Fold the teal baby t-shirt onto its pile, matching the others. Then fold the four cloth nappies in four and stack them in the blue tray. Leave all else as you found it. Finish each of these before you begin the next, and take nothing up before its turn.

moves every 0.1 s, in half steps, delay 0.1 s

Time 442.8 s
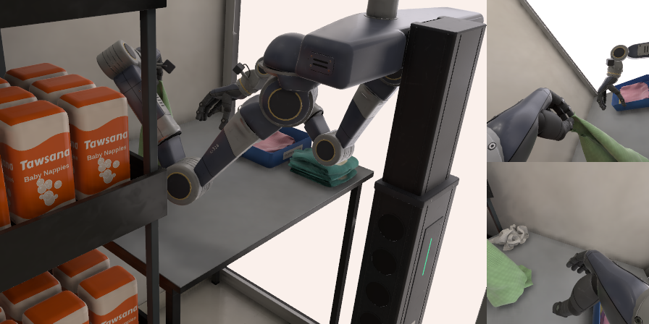C525 R484654637466587465423495564076t515501625i521592626m504593625r487593622l472595607e571652595 L449609591511583555484557419000t515455621i521442625m504444624r487447622l472445609e476640514

R511486511483492512500t500504500i500498500m500499500 L523458512506520499500
R511486511481490512500t500499500i500501500m500500499 L523458510506520497500
R511484511481490514500t500505500i500498500m500498500 L523458510506520497500
R511486509479490512500t500499500i501500500m500499500r500499500l499503499 L523458510508520497500
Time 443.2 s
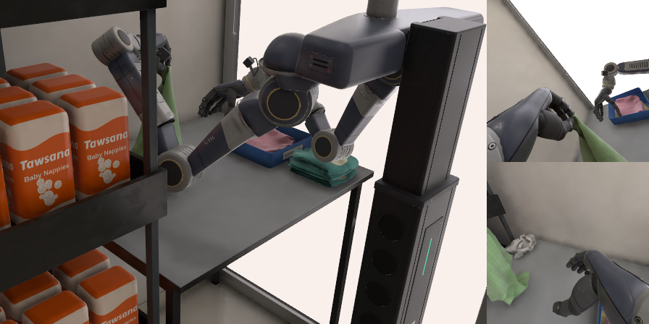C525 R485651639460578452420495559074t515503625i521591626m504592625r488593622l473590609e570651597 L454600594521579557473561425000t515455621i521442625m504444624r487447622l472445609e472635519

R511486509479488512500 L523460510508520497500
R509488509477488512500i500501500 L523460510506522497500
R509488509475488512500 L523460510504522496500
R507488509475488512500t500499500 L523460510504522496500
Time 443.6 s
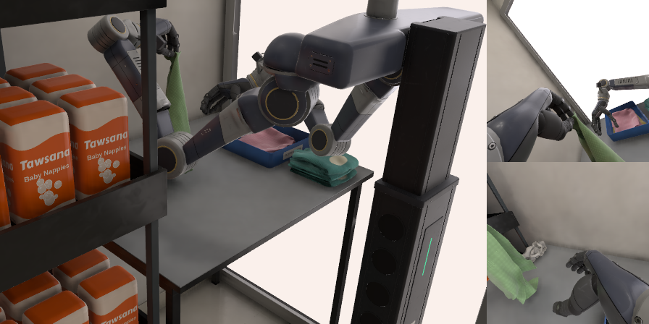C525 R487647641458565437415497553074t515502625i521591626m504591625r488592622l473592608e569649602 L459591597532576557463565434000t515455621i521442625m504444624r487447622l472445609e469629523

R507488507475488512500t500504500i500498500m500498500 L523460512506522497500
R505488507473486511500t500501500i500499500m500499500r500499500l500501500 L523460510506522497500
R505488507471486513500t500505500i500497500m500498500 L523462510506522497500
R504490504473488511500t500499500i500501500m500501500 L521464510504522496500
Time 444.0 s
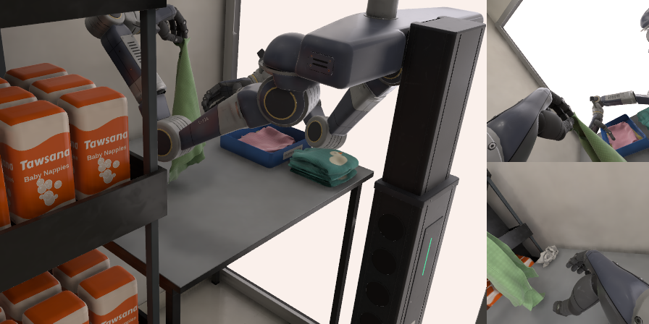C525 R488644642461547421410499544071t515504625i521590626m504590625r488592622l473592608e566646607 L464582599543572554455569444000t515455621i521442625m504444624r487447622l472445609e466621529

R504494502483492506500i500501500 L516476506
Ri500501500m500501500
L502500498500500500500
hold
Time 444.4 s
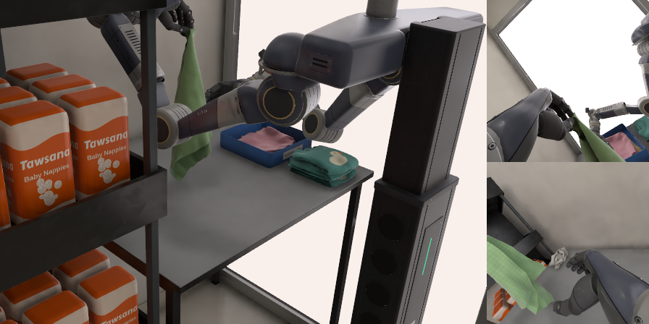C525 R489643643464534413408500539072t515504625i521591626m504591625r488591622l473593608e564643610 L467577601550571550450571450000t515455621i521442625m504444624r487447622l472445609e465617533

hold
hold
R500500484500504500500t500501500i500498500m500497500r500498500l500498501
R499500470498506502500t500502500i500499500m500499500r500495500l500496501 L502498498
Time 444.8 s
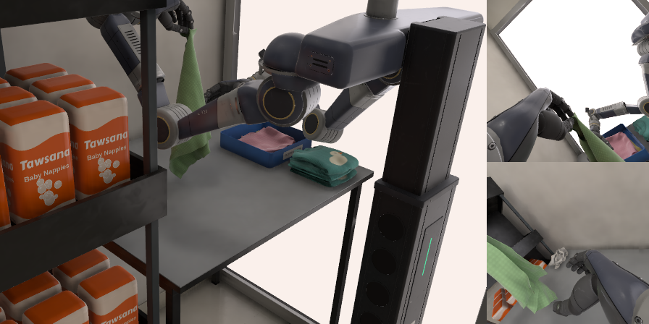C525 R489643643464534413408500539072t515504625i521591626m504591625r488591622l473593608e564643610 L467578601550571550450571450000t515455621i521442625m504444624r487447622l472445609e465617533

R500500462496506502500t501510500i500495500m500497500l500496501
R500500464496508502500t500503500m500495500r500495500l500495501
R499502466498508502500t500503500i500496500l500497500
R499502466498508504500i500499500m500499500r500496500l500496500
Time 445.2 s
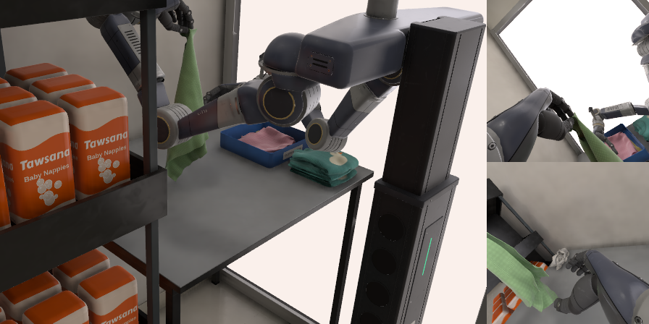C525 R488643636459532415410500544062t515510625i521586626m504587625r488586622l473588609e567648602 L467577601550571550450571450000t515455621i521442625m504444624r487447622l472445609e465617533

R498502464496508504500t500509499i500496500m500499500r500497500
R498502464496508502500t500503500i500495500m500495500r500495500l500496500
R499500466496506502500t500503500m500495500
R499500466496506502500t500503500i500495500m500495500r500495500l500495500
